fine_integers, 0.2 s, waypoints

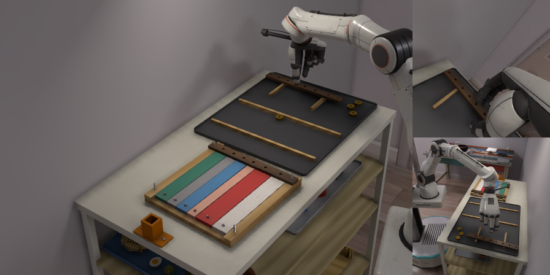R 567 -539 99, 2 -2 -100, -2 -100 2, 39, tips 21 37 176, 34 96 177, 9 97 178, -14 57 94, -30 55 85. Base. Camera 121 1349 1132, 33 -77 -55, -93 -37 -4
56749,-53881,9904,31245,-296,279,3857,2124,3678,17611,3356,9631,17748,923,9697,17763,-1407,5702,9362,-3017,5526,8475,0,0,0

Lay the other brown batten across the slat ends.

56697,-55496,9762,31036,-2736,102,3833,2136,3655,17614,3354,9636,17745,920,9643,17759,-1411,5695,9364,-2973,5526,8471,2,3,0
